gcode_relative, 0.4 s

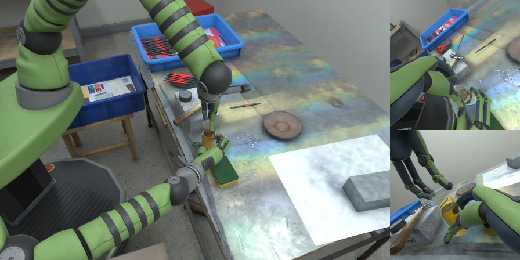R 608 279 733, -41 80 -44, 81 54 23, 59, tips 15 3 145, 23 77 144, 6 77 144. L 618 279 829, 5 -7 -100, 56 -82 9, 44, tips 15 -12 147, 23 -70 144, 6 -71 144. Camera 837 -318 1462, -28 63 -72, 91 42 0

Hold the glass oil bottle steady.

T1 G91 G1 X0.0 Y0.0 Z0.0 A0.0 B0.0 C0.0 S43.5
T2 G91 G1 X1.1 Y0.0 Z-9.1 A0.0 B0.1 C0.5 S28.8
